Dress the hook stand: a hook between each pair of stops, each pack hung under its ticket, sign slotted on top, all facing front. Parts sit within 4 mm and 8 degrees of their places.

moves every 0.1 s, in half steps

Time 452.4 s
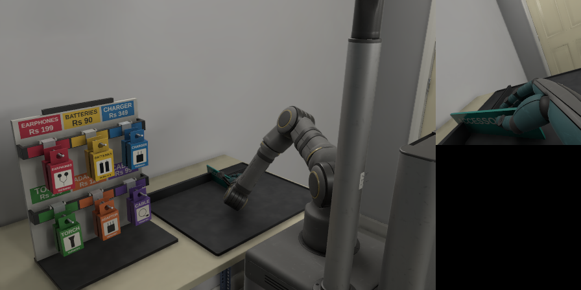C520 R510658597448531580581486557005t512531605i518550605m503546606e556585534

Rt500500499i500495500m500499499
Ri500495500
Rt500506498i499498499m500497499
Rt501518494i499493496m501494497
Rt503527489i499488493m501491496
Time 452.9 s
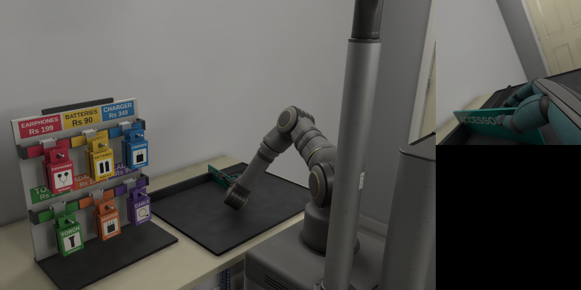C520 R510658597448531580581486557000t513533604i518546605m503544605e556585534

Rt503528487i499484492m501490495
R499488498t503526487
R496468498m500489494
R492450496500498500500t502525488
R489438498
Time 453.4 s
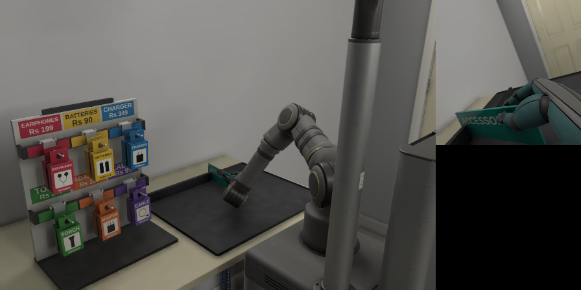C520 R509654596448531580581486558000t513535604i517546605m503543605e557582533

R475430504503490500500
R453416511508480501500
R430404517514470502500
R416398521517464502500e504458479
R410396520514462502500e506462481
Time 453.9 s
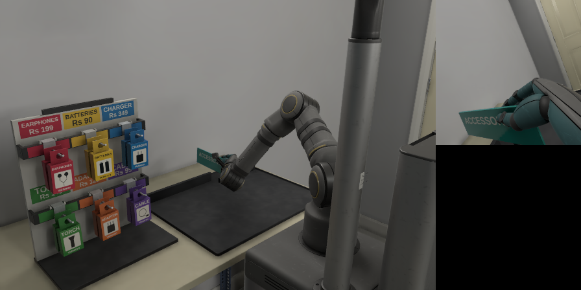C520 R499637598437526573572483567000t513534604i516546605m502543605e557572529

R409394519511462502500
R412392513510464500500
R413390508510466500500
R414390499508468501500
R416388491506470501500
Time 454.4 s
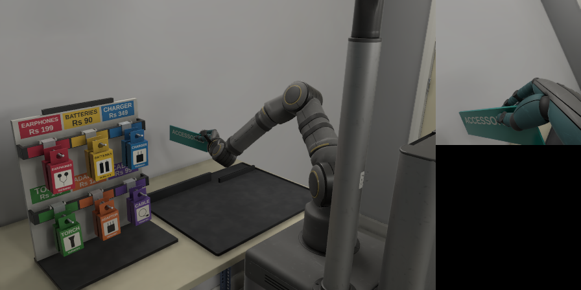C520 R480615600420521557553478582000t513534604i516546605m502543605e557565524

R418386484506472501500t501525487
R420384477504474499500
R424386472506476501500
R425386467504476502500
R427386460504476502500
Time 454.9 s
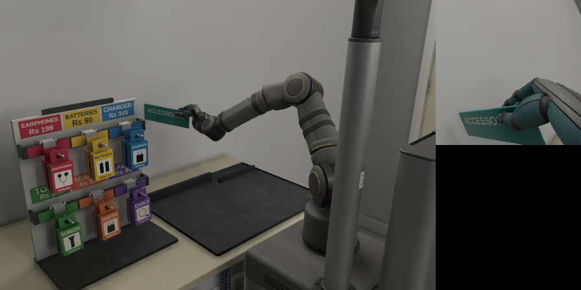C520 R463592595411519542537475589000t513535604i516546605m502543605e556557517

R429386453505478504500
R433388448505478504500
R434390442505476504500
R439392439505474504500t500525488
R439394433504474505500
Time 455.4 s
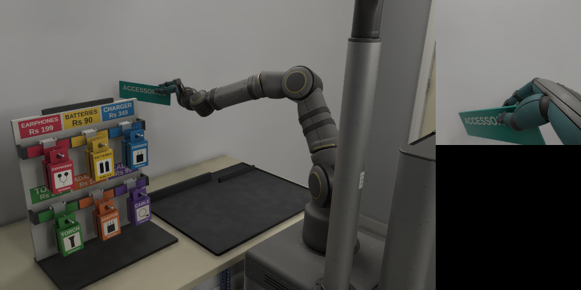C520 R448568584405516527522472594000t513535604i516546605m502543605e554552510

R441400425504470505500
R437410417501466502500e497490482
R436426408500462497500
R434442402498458494500
R437456397496454491500
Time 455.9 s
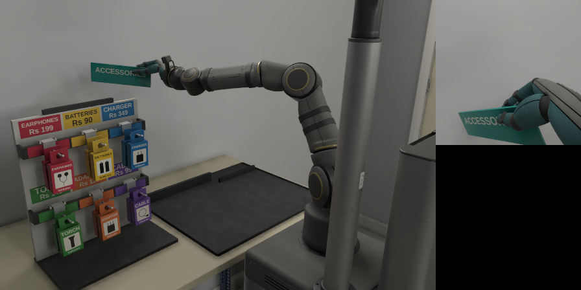C520 R435551565401516503499472596000t513534605i516546605m502543605e552550506

R443468398494452489500
R453476401492452486500
R463482400491454484500
R471486402490456483500t499525487
R480488400488456481500
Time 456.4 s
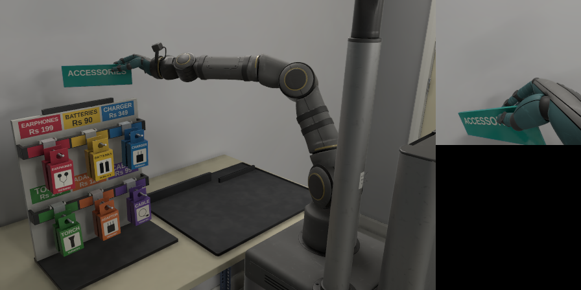C520 R425546543408525470465479591000t512534604i516546605m502543605e550549503

R488488404486458481500
R496488408486458478500
R494490419484460479500
R486492438487462480500
R474500472488470484500
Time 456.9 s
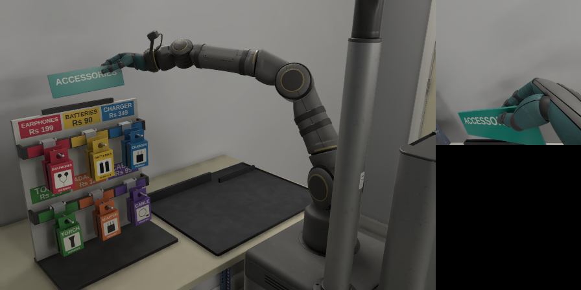C520 R423544523425532442438494578000t512534604i516546605m502543605e546549501

R460504513
R460508533496492495500
R472506529
hold
hold
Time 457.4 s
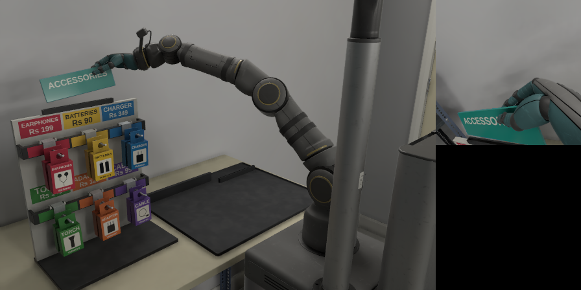C520 R417546526432534435431500573000t512534604i516546605m502543605e534559505

hold
hold
R500506500506496508500
R499514498511490514500
R499522498516486521500
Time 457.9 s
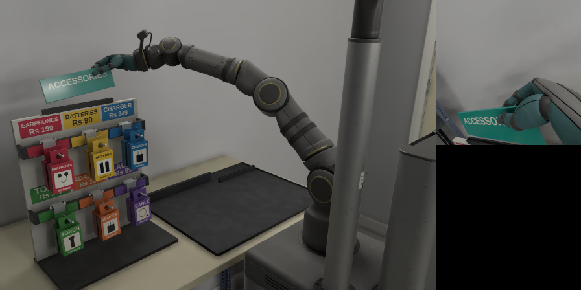C520 R417546525432534435430496571000t512534604i516546605m502543605e535559506

R499522498516484521500
R500520500511488514500
R500518500506494508500
hold
hold
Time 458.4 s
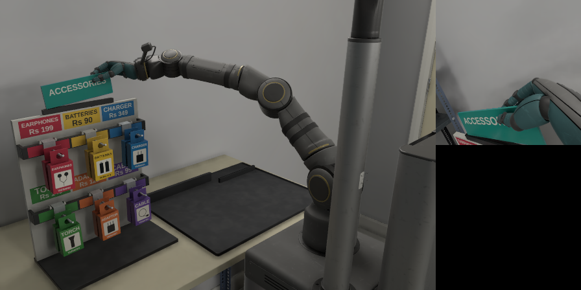C520 R416551525433532433426484565000t512534604i516546605m502543605e537560510

Rt499524488m502489494
hold
hold
R499502498
R496504495498500501500
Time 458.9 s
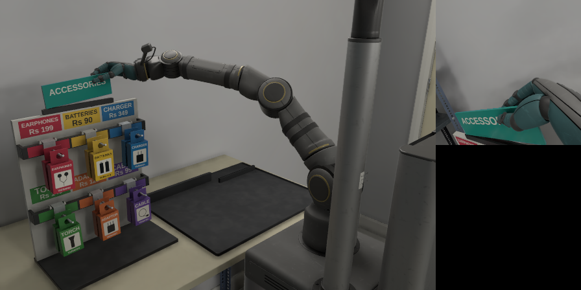C520 R416551525433532433426484566000t512534604i516546605m504544605e537560510

R496508495497500502500
R498510497495500506500
R500514500493500508500
R502516503493500508500
R504520505493500508500
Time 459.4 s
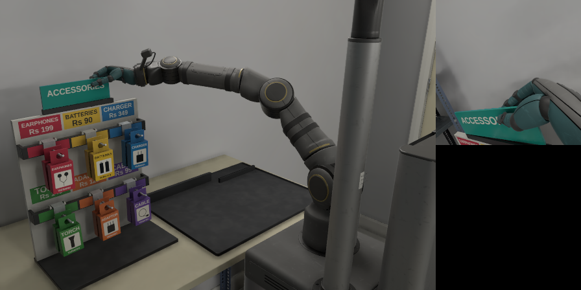C520 R415553524432527432427483566000t512534604i517546605m504544605e539561512

R506520505495500506500
R505520506
R503518508i500485493m500488493
hold
Rt502526487m500490495
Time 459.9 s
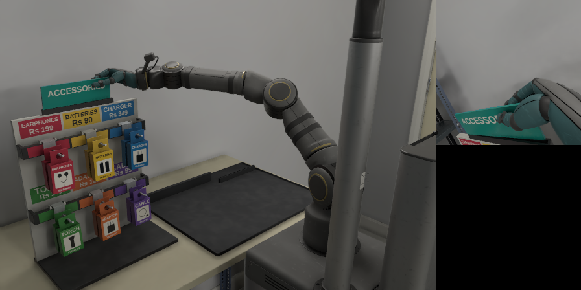C520 R416554524431523431427482566000t514534604i515545604m503544605e541562514

hold
hold
R499502506502500493500
R500490503506500491500
R498482501507500490500i502484492
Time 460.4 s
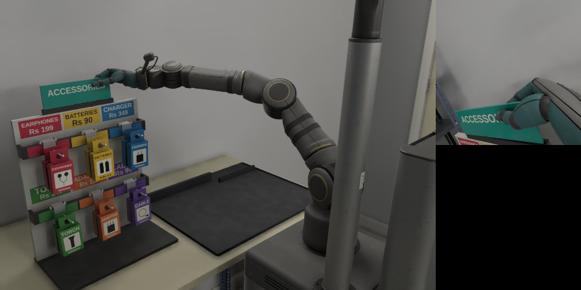C520 R416554525432526432427483566000t517536604i514546605m504544606e540562513

R500474497507500490500
R502478499505500494500t497523487i502482491m500493496
hold
R501496502502500499500
hold
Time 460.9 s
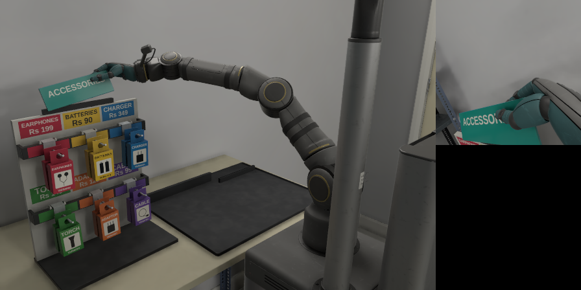C520 R416551524433531432426484566000t519537604i515547605m502540604e538560510

Rm502496497
hold
R501494502502500503500t495522488m501496498
R504484502506500508500
R504480502510498513500
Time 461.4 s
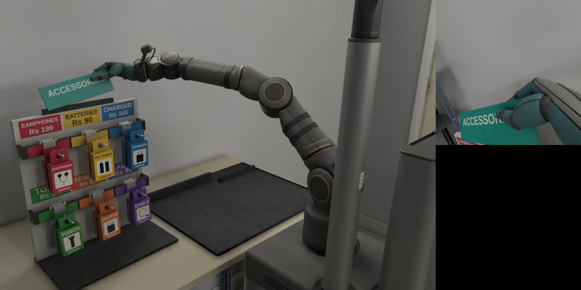C520 R416551524433531433426482565000t519537603i515547605m503541604e538560510

R504482502514498515500
R502490503515498516500t494522489i502481491
R501494502515498516500
R504498502513498518500
R504500502513498518500
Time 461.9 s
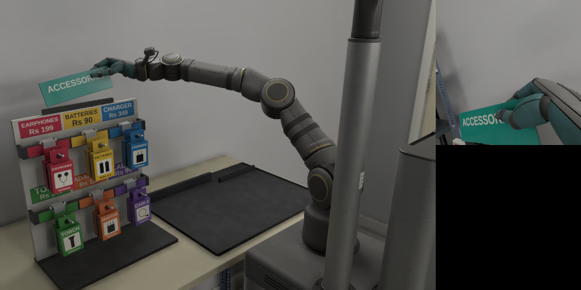C520 R416548524430530435428468562000t518537604i515547605m503541604e539562513

R504502502513498518500t493523488m501496498
R504502502515498516500
R503502500515498516500
R504502502515498516500
R504500502512498516500
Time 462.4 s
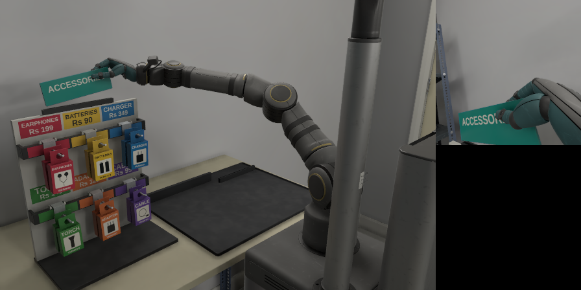C520 R416549525428528437432453557000t518537604i515547605m503541605e541566518

hold
hold
hold
Rt492523488i501480490
hold
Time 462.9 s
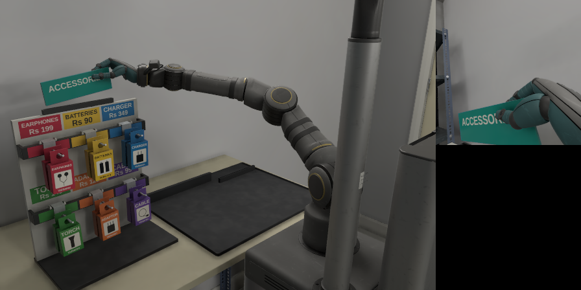C520 R417549525427527438434448555000t518536604i516547605m503541605e542568520

hold
R503504500499502498500
R504510499498506497500
R504516499
R504520502497504500500
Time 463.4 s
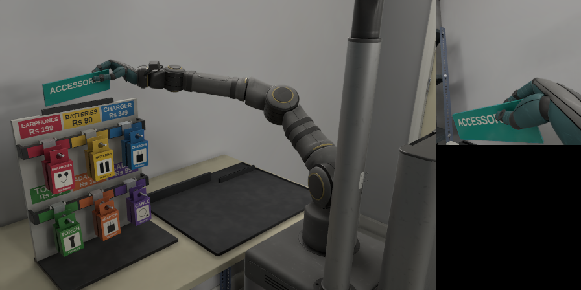C520 R417550525426528439435449557000t517536604i517546605m503543605e543567520

hold
hold
hold
hold
R502498499496502495500
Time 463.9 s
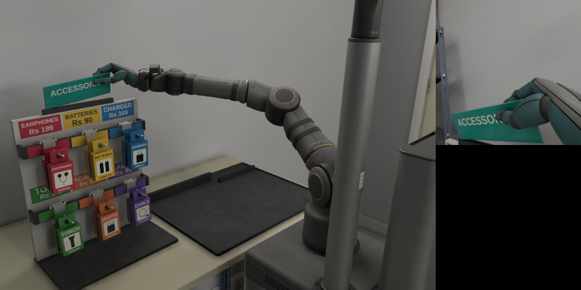C520 R417552525425527439435450557000t517536604i517546605m503543605e544569521

R502498499492506489500
R502496499488508484500
R503496500485508484500
R503496500486508485500
R503496500486510485500
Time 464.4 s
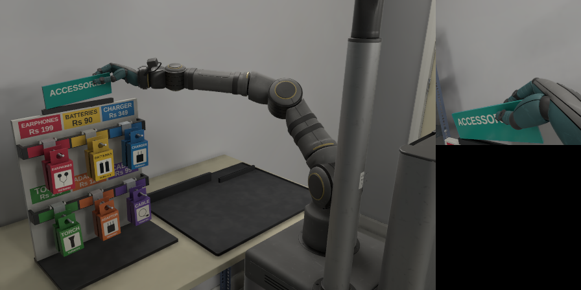C520 R417552525425529441434462564000t517536604i517546605m503543606e544562517

R502496499487510482500
R503494500488510484500
R501494502492506489500
hold
R501498502
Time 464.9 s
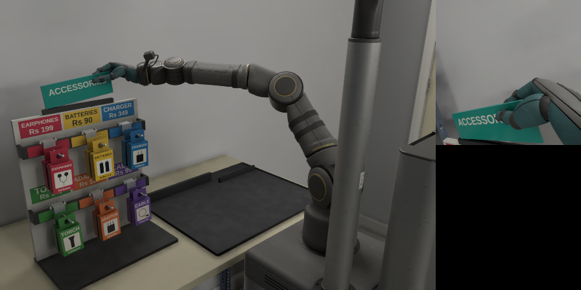C520 R417551525425532442434472570000t517536604i517546605m503543606e544557510

hold
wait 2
R499502498
R498506497
R496510495498500501500
R498512497495500504500
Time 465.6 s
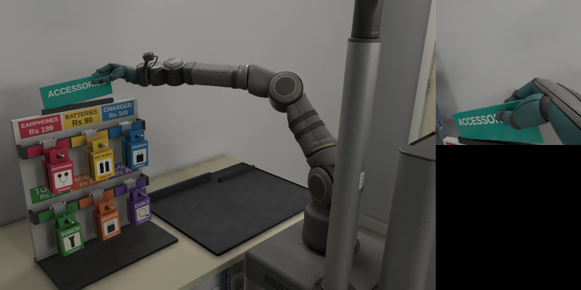C520 R417552524425532442434472570000t517536604i517546605m503543606e544557511

R500510500
R501508502495500504500
hold
hold
hold
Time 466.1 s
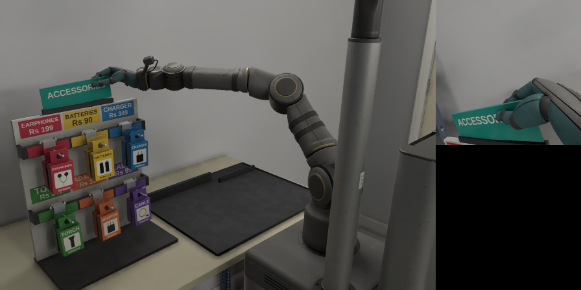C520 R416554524424529441435472571000t516535604i517546605m503543606e544558513

hold
R503504500498500504500
R504508502m501492496
R504516505495500506500
R504516505
R504512505495500504500
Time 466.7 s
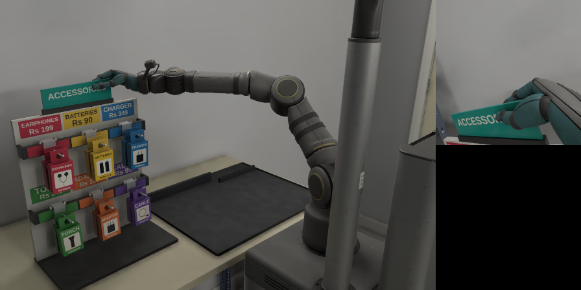C520 R417556524423526441436472571000t516535604i517546605m504544606e546561516

R504506502
hold
hold
hold
Rt496518492i499485493m500494497
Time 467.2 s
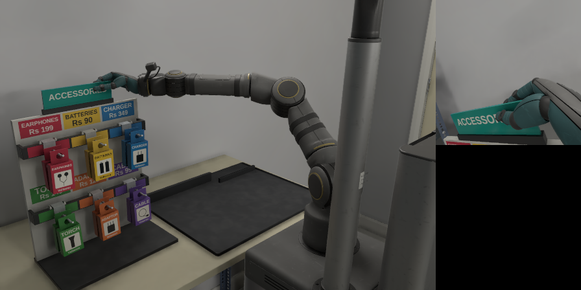C520 R417557524423525441436472572000t516535604i517546605m504544606e546562517

Rt498506498i500495498m500498499
Rt500499500i500501500m500501500
Ri500502500m500501500
Rt499499500i500502500m500502500
Rt499498500i500502500m500502500
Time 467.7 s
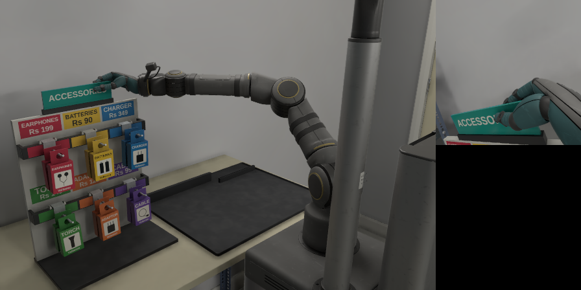C520 R417557524423524441436472572002t517533605i518549605m504546606e546562517

Rt499494500i500506500m500507500
Rt497488499i500511500m500512499
Ri500509500
Ri500504500
Rt498497500m500502500
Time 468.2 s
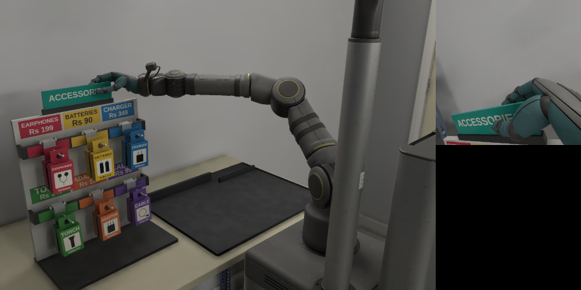C520 R417557524423524441436472572024t514521604i518558605m504558605e546562517

hold
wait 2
R514476512t500495500i500506500m500506500
R526452518502500499500t500489500i500511500m500511500
R537430512505500494500t500484500i500516500m500516500
R538424494512500486500t500482500i500518500m500518500
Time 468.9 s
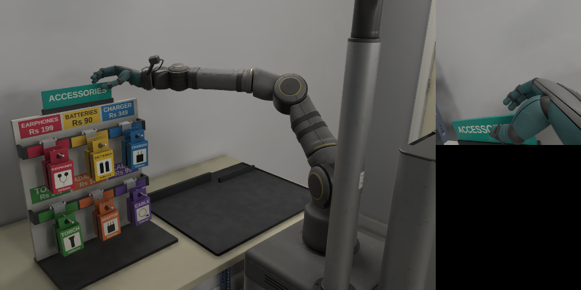C520 R420551526424526441436472571043t513512605i518567605m504567605e548558514

R533432468519502476500t500481500i500518500m500518500
R527448447526504468500
R525470441528506461500
R528488444529506458500
R535500451526508458500
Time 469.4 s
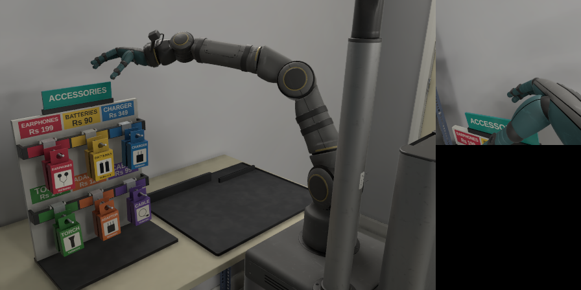C520 R426543517431551449431475568080t513493604i518586605m504585606e548546497

R542506453526508458500
R555508453526508458500
R567508452525508456500
R581508451525510456500
R585508453523510458500
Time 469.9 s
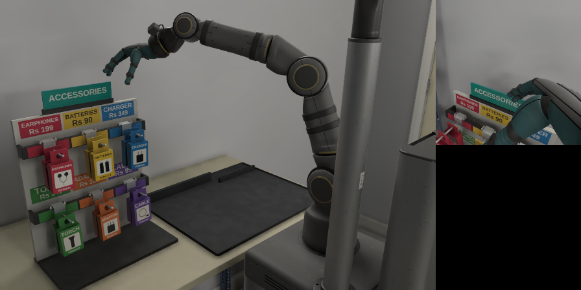C520 R438546507448578464429484569080t513493604i518586605m504585605e552541484

R566504468517506470500
R538502484
hold
hold
hold
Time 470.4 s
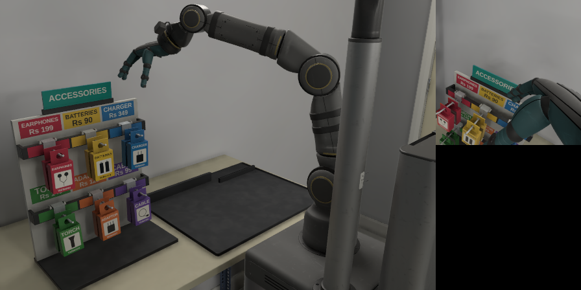C520 R447546503458586472429488570080t513493604i518586605m504585605e557540479

hold
hold
hold
hold
hold
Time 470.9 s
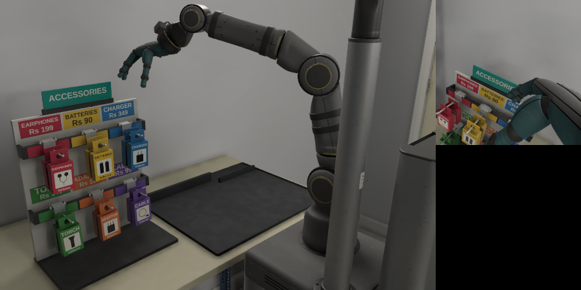C520 R447546503458586472429488570080t513493604i518586605m504585605e556540479

hold
hold
hold
hold
hold
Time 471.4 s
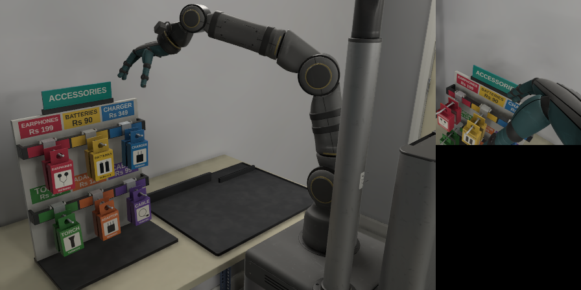C520 R447546503458586472429488570080t513493604i518586605m504585605e556540479

done
